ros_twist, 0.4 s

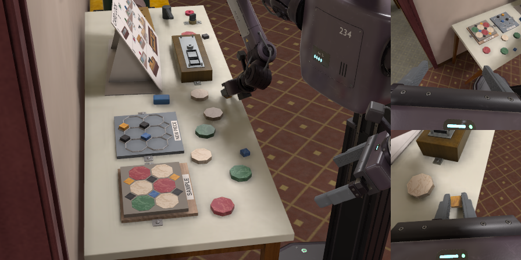R 95 -468 873, -4 -77 -64, -100 6 0, 22. L 496 370 1249, 37 -64 -68, -86 -51 1, 110. Base. Camera 1148 917 1920, -46 -68 -57, -83 55 0

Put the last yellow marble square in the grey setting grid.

right_twist: {linear: {x: -0.001, y: -0.001, z: 0.022}, angular: {x: 0.00, y: 0.00, z: 0.00}}
right_gripper: {position: 0.000}
left_twist: {linear: {x: 0.000, y: 0.000, z: 0.000}, angular: {x: 0.00, y: 0.00, z: 0.00}}
left_gripper: {position: 0.110}
cmd_vel: {linear: {x: 0.000, y: 0.000}, angular: {z: 0.000}}
